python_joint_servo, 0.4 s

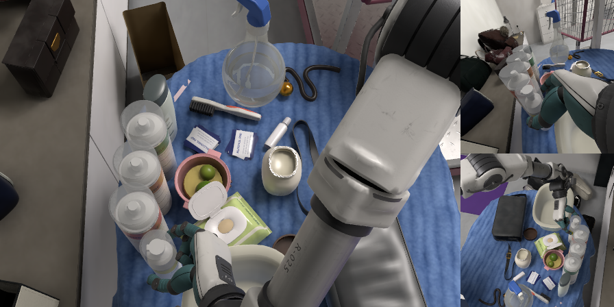R joints 47 88 7 45 -54 82 -154, 636 -703 135, -25 -68 -69, -89 43 -11, 36, tips 15 12 124, 15 82 126, 6 44 74, -10 40 66. Camera 799 -630 880, -38 5 -92, 14 99 0
arm.servo_j([0.814, 1.544, 0.131, 0.794, -0.947, 1.431, -2.688])
arm.gripper.move(0.036)
arm.move_thumb(0.015, 0.012, 0.124)
arm.move_index(0.015, 0.082, 0.126)
arm.move_middle(0.006, 0.044, 0.074)
arm.move_ring(-0.010, 0.040, 0.066)

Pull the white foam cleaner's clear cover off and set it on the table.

arm.servo_j([0.814, 1.544, 0.131, 0.795, -0.947, 1.431, -2.688])
arm.gripper.move(0.027)
arm.move_thumb(0.015, 0.018, 0.124)
arm.move_index(0.015, 0.074, 0.126)
arm.move_ring(-0.010, 0.040, 0.067)
